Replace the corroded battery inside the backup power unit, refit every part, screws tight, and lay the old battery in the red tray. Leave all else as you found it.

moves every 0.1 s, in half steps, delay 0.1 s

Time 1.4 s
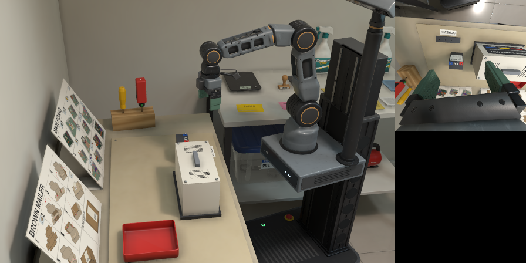C532 R514714650500600501537501407094e596653668

hold
R500496500
R500486500e500486500
R500474500e500472500
R500462500e500460500
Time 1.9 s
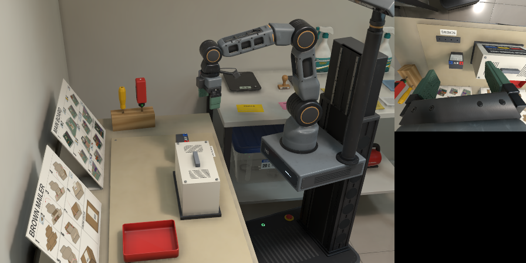C532 R514712650500600501537501407094e596653668

R500452500e500458500
R500446500e501456501
R500452500e500456500
R500454500e500456500
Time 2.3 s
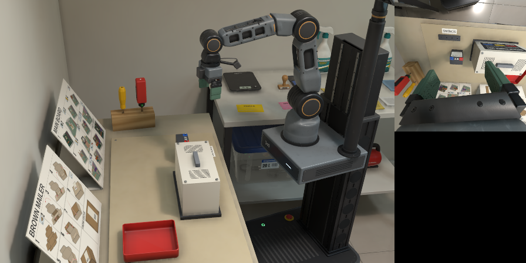C532 R514701650500600501537500407094e597642668

R500456500e500456500
R500456500e500456500
R500458500e500458500
R500456500e500458500
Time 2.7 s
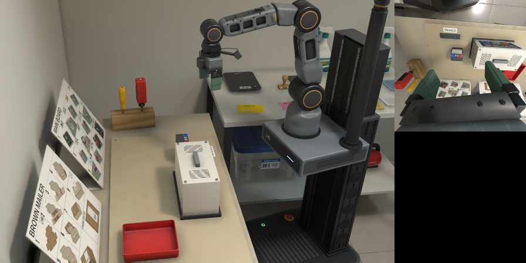C532 R514692650500600501537501407094e597632668

R500458500e500458500
R500458500e500456500
R500462500e500458500
R500458500e500458500
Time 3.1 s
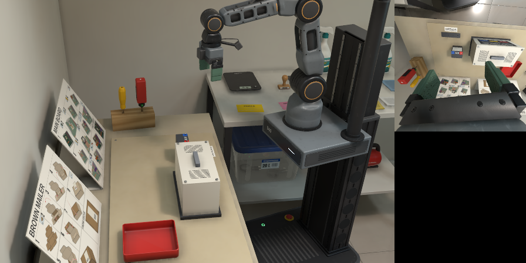C532 R514684650500600501537501407094e597626668

R500460500e500458500
R500466500e497458500
R500480500e497468500
hold
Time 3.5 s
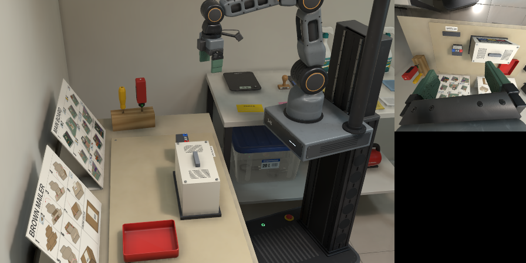C532 R514676650500600501537501407094e596615668

R500500500
hold
hold
hold
B499500497
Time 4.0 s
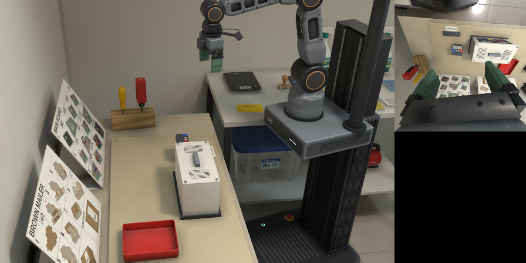C532 R514676650500600501537501407094e596615668

B497500485
B493500466
R500498503 B490500448
B488501439
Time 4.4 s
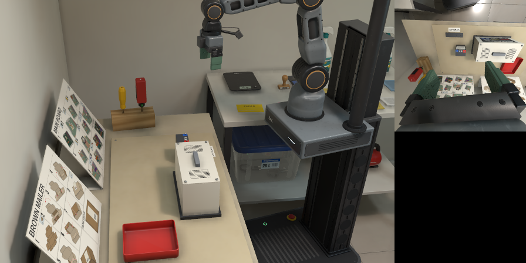C532 R515676657501600501532501405094e597615669

R500500503 B488501437
B489501444
R500500500 B491500459
B495500478
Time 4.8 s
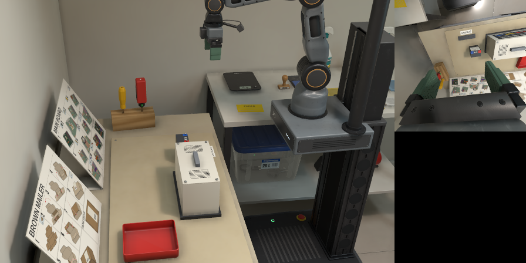C532 R518676678501600501515500401094e601615676

R500500497 B494500500
R499500496 B486500522
B474499543
B466498554
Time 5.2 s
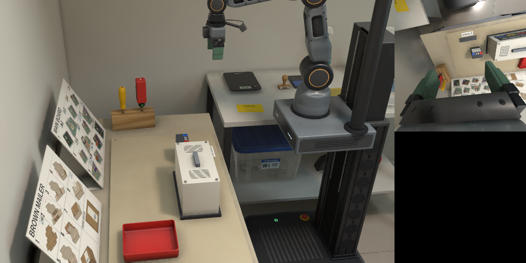C532 R523676675501600501518500402094e608615676

R504498499 B466498553
B472499541
B485500521
B501500510
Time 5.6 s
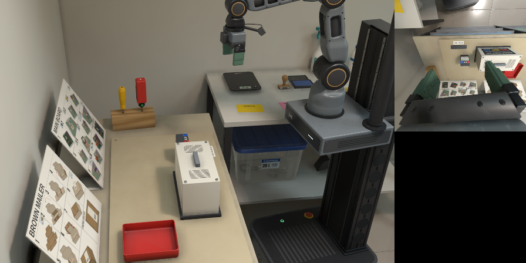C532 R537676664500600501530501405094e618615675

R493502501 B519500515
R494502500 B536501530
B548502545
B554502550
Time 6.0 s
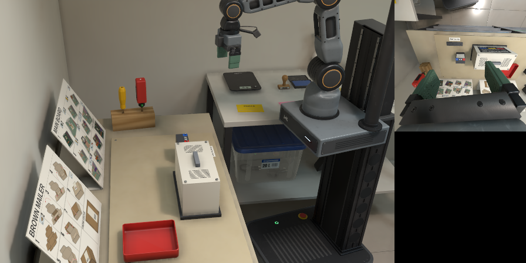C532 R528676655500600501536500407094e613615672

B556502549
R499500499 B549502543
B538501534
B521501518
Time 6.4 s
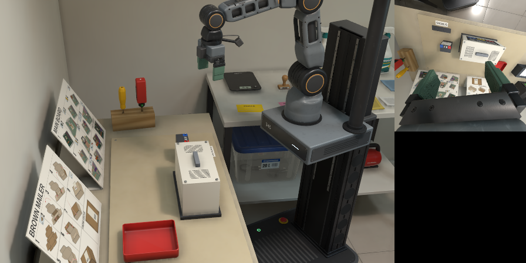C532 R512676630501600501548500412094e594615659

R504496504 B509500501
R501498504 B506500484
B512500465
R496502501 B519499449
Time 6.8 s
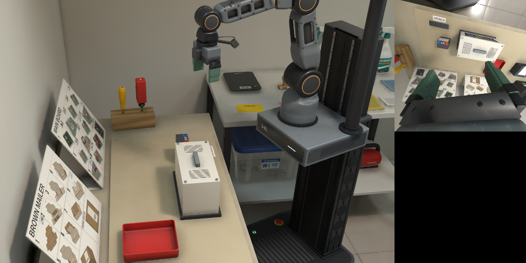C532 R507676630500600501546501411094e587615656

B524499438
B528498431
B529498429
B528498431
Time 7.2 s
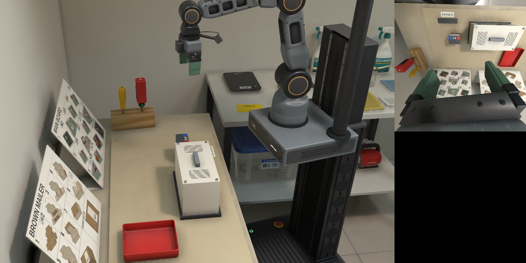C532 R494676645500600501531501405094e578615656

B524499440
B520499451
B514499465
B508500482
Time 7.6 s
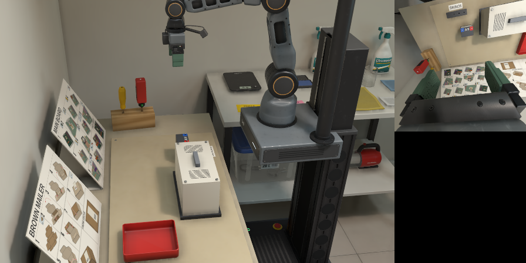C532 R482676663501600501513500401094e566615659

hold
R503498497
hold
hold
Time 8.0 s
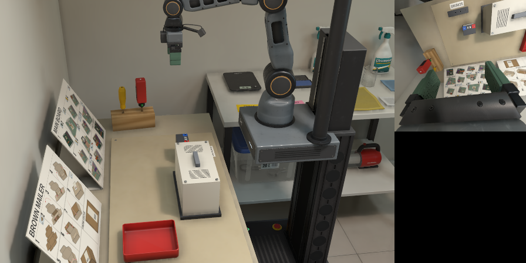C532 R482676663501600501513500401094e565615659

hold
R494508508500500500478
R488518520
R477534539500498500500
R468550556
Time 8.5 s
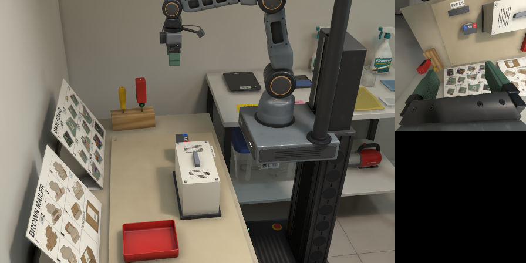C532 R480678666501600500513500401094e562616660

R459562570500496500500
R454568579
R452570580501496501500
R454572581
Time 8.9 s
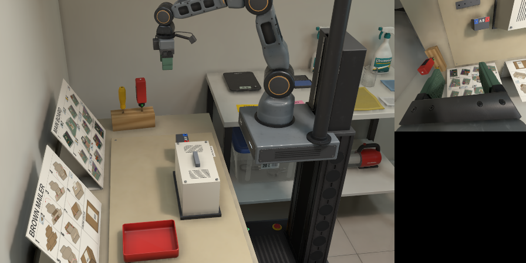C532 R471692681501600500515500401072e549620665

R452570580501496501500
R451572581
R452570580499496501500
R454568581500496503500
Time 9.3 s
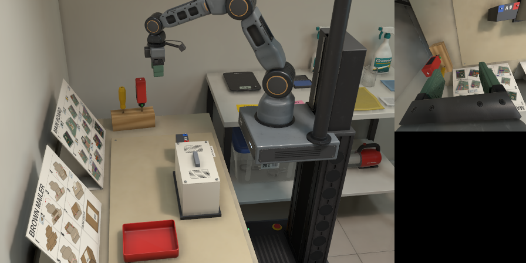C532 R462707697501600500518500402072e535629674

R452560586501496501500
R449550588501496501500
R448534587
R452520580501498501500
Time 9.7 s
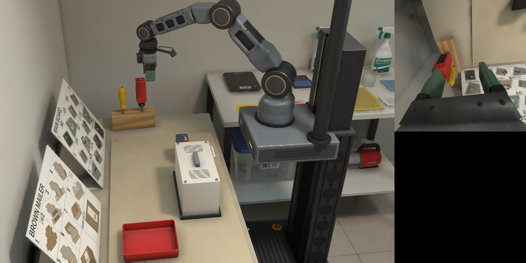C532 R453717713500600500520500402072e526639681

R465508559501498501500
R480504536
R488500517
hold
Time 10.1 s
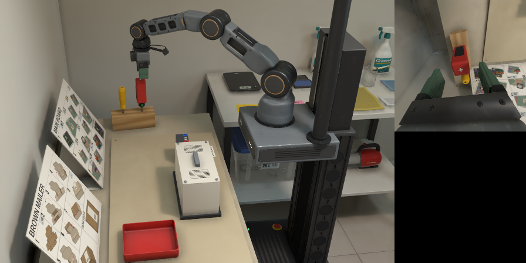C532 R445721726500600500521500402072e519652689

R500498500500498500500
hold
R500500500500500500500
hold
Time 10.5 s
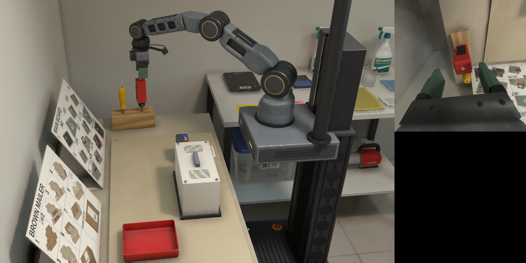C532 R445720726500600500522500402072e519652689

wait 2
R497508497
R494522494
R492544491
R490562493
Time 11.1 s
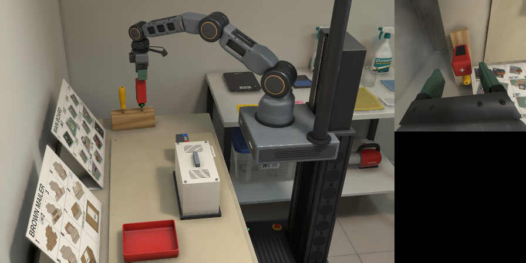C532 R444725725500600500522500402072e518654689

R493570496
R497566497500500500460
R501548499500500500460
R500530500500500500460
